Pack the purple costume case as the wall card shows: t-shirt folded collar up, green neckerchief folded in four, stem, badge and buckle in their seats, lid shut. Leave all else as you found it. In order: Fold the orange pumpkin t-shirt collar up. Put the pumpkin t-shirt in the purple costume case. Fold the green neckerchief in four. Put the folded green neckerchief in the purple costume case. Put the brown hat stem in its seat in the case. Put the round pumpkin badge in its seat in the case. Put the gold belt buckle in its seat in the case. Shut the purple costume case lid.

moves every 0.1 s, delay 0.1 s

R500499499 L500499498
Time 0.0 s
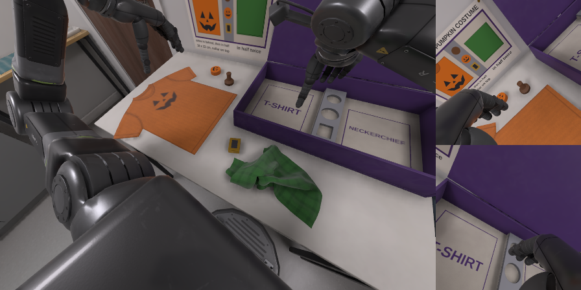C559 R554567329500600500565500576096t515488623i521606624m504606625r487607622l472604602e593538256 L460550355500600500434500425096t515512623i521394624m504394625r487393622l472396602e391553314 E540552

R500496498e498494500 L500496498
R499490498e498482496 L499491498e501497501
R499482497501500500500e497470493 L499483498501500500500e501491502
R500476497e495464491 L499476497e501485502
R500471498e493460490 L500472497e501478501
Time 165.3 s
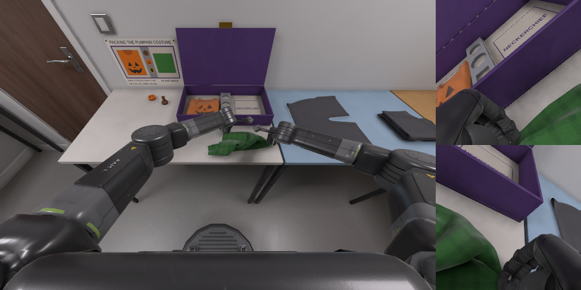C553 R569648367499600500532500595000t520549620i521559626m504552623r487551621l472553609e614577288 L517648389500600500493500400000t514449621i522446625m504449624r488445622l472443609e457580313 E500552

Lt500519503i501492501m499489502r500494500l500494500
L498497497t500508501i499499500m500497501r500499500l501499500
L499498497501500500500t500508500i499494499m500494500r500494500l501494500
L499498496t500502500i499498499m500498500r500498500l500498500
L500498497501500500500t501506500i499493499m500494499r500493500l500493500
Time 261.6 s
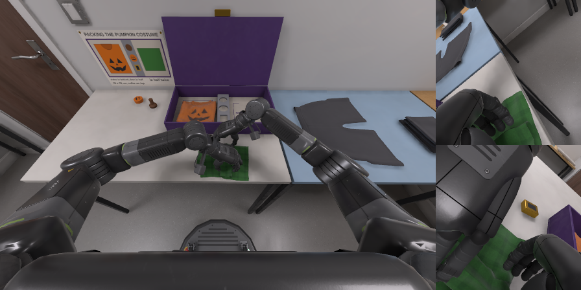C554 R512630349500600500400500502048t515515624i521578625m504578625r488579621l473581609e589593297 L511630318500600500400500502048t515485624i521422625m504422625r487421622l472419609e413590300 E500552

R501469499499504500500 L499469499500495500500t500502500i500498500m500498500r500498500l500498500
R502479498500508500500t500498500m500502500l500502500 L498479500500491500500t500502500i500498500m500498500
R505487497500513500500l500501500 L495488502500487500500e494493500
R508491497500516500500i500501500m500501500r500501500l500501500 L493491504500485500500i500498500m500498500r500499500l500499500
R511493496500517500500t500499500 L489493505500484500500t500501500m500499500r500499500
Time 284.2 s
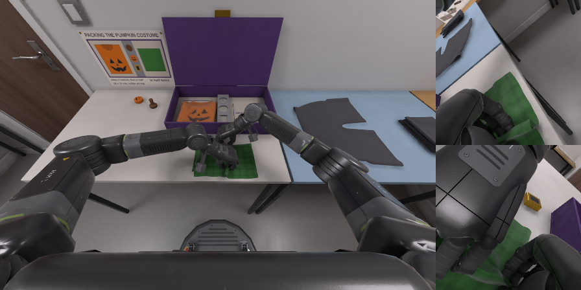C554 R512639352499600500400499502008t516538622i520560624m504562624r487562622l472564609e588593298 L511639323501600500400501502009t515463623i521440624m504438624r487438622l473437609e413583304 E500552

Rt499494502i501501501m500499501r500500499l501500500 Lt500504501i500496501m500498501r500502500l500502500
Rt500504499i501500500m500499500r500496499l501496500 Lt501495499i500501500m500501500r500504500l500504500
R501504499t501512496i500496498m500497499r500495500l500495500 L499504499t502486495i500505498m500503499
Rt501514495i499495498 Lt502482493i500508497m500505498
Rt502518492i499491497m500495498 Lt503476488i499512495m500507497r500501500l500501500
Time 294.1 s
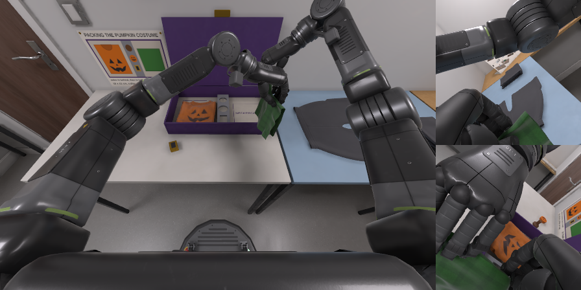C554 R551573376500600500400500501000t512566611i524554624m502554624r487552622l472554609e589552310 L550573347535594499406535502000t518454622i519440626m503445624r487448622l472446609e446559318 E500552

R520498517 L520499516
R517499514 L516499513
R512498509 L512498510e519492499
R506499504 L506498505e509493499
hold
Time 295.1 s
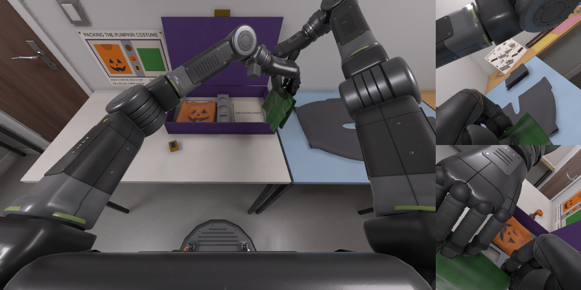C554 R560573384500600500400500501000t512566611i524554624m502554624r487552622l472554609e580542313 L559573355537593499407537502000t518454622i519440626m503445624r487448622l472446609e456557317 E500552

R497499497 L498498498
hold
hold
hold
hold
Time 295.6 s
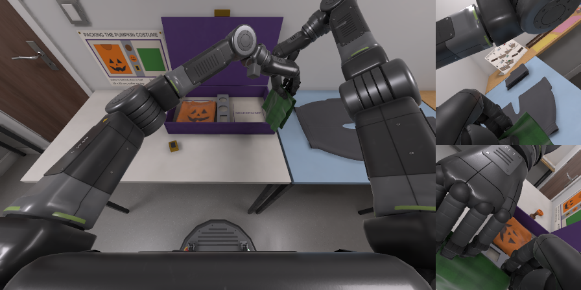C554 R560573384500600500400500501000t512566611i524554624m502554624r487552622l472554609e580543313 L559573355537593499407537502000t518454622i519440626m503445624r487448622l472446609e456557317 E500552

hold
B504500500
B514500500
B526500500
B537500500
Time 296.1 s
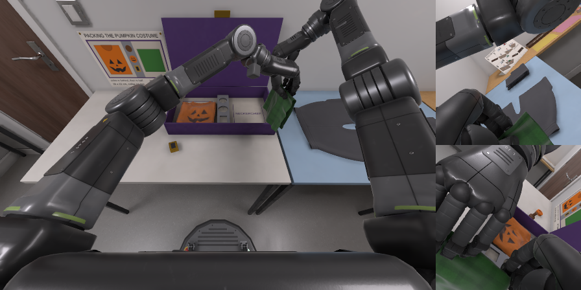C554 R560572384500600501400500501000t512566611i524554624m502554624r487552622l472554609e580543317 L559573355537593500407537502000t518454622i519440626m503445624r487448622l472446609e456557321 E500552

B545499499
B550499499
R499499499 B551500499
B546500500
B539500500
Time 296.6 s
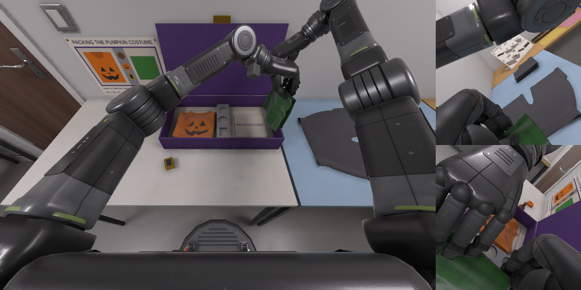C555 R560574383500600500400500501000t512566611i524554624m502554624r487552622l472554609e580543314 L559574355537593499407537502000t518454622i519440626m503445624r487448622l472446609e455557319 E500552

B530500500
B518500499
hold
hold
hold
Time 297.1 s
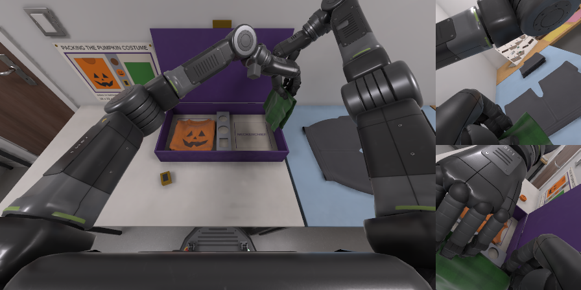C555 R560573383500600500400500501000t512566611i524554624m502554624r487552622l472554609e582543311 L559573354537593499407537502000t518454622i519440626m503445624r487448622l472446609e455556316 E500552

hold
hold
hold
hold
hold
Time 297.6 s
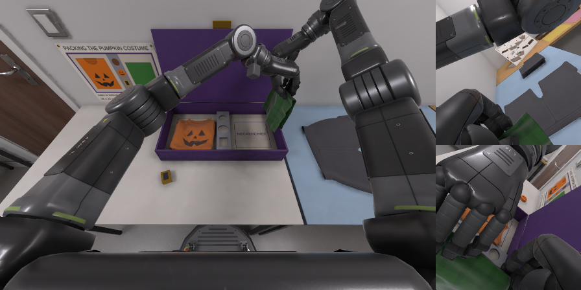C554 R560573384500600500400500501000t512566611i524554624m502554624r487552622l472554609e581543313 L559573355537593499407537502000t518454622i519440626m503445624r487448622l472446609e456557317 E500552

hold
hold
hold
hold
hold
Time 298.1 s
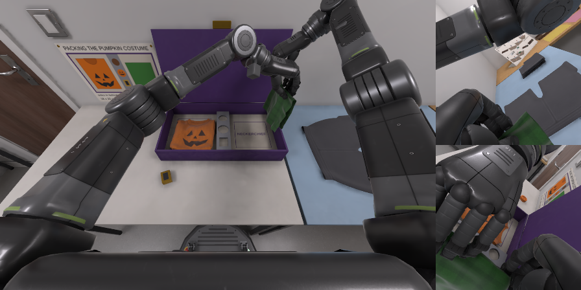C554 R560573384500600500400500501000t512566611i524554624m502554624r487552622l472554609e581543313 L559573355537593499407537502000t518454622i519440626m503445624r487448622l472446609e456557317 E500552

hold
hold
hold
hold
hold
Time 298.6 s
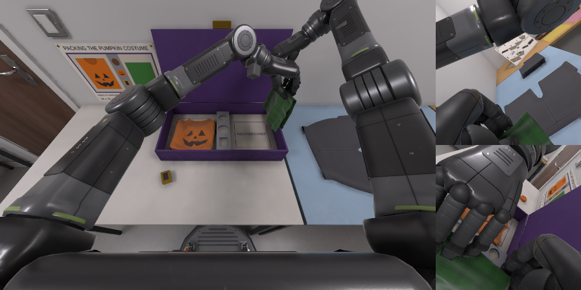C554 R560573384500600500400500501000t512566611i524554624m502554624r487552622l472554609e581543313 L559573355537593499407537502000t518454622i519440626m503445624r487448622l472446609e456557317 E500552

hold
R498501498 L498501499
R496505498 L496504499e497500500
R495509499 L494508500e495500501
R495511499 L494511500e493502500
R495513499 L494513500e493506499
R496514499 L495514500500499499500
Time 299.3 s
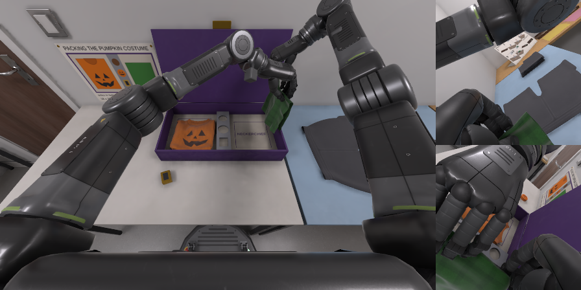C554 R559577384500600500400500501000t512566611i524554624m502554624r487552622l472554609e581547313 L557577355537593499407537502000t518454622i519440626m503445624r487448622l472446609e453557318 E500552

R497516499 L496515500
R497516499 L497516499
R498516498 L498516499
R500516498 L499516499
R501516498 L501516499
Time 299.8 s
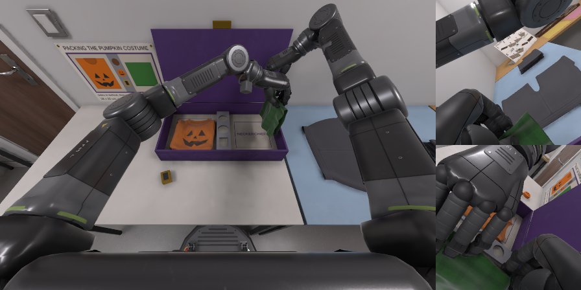C554 R558585384500600500400500501000t512566611i524554624m502554624r487552622l472554609e583552312 L556585355538593500407538501000t518454622i519440626m503445624r487448622l472446609e452563317 E500552

R502515498 L502515498
R504514498 L504514498e504502499
R507513498 L507513499e507497500
R510512498 L510511499e511494500
R512511498 L512511498e513496499
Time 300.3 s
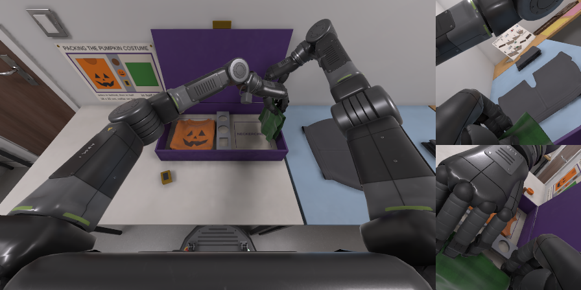C554 R560593384500600500400500501000t512566611i524554624m502554624r487552622l472554609e584556312 L559593356538593500407538501000t518454622i519440626m503445624r487448622l472446609e454564316 E500552

R512511498 L512511499e514496499
R510512498 L510512499e513498499
R507513498 L507513499e510502498
R503513498 L503513499
R497512498500500499500 L497513498
